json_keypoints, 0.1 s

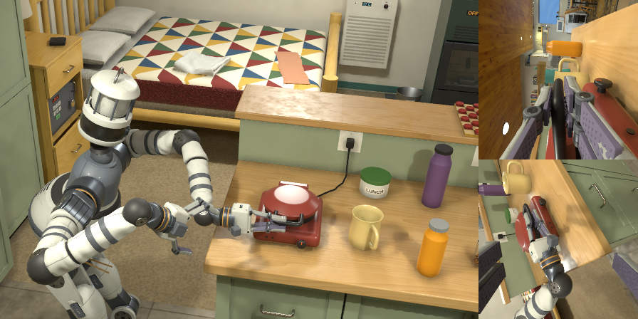R 436 -294 1097, 57 58 -57, -40 -41 -82, 120. L 629 -85 1010, 100 3 1, 1 -7 -100, 14. Camera 703 -1593 2079, -12 86 -50, 99 16 5
{"right": {"points": [366.7, -364.4, 1166.1, 463.5, -265.4, 1154.8, 407.7, -322.9, 1040.1]}, "left": {"points": [509.6, -88.7, 1008.1, 629.7, -85.9, 992.8, 629.2, -83.6, 1026.5]}}

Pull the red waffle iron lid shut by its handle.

{"right": {"points": [367.0, -364.4, 1166.1, 463.8, -265.4, 1154.8, 408.0, -323.0, 1040.0]}, "left": {"points": [509.5, -88.4, 1007.2, 629.5, -86.6, 977.5, 629.3, -82.8, 1037.3]}}
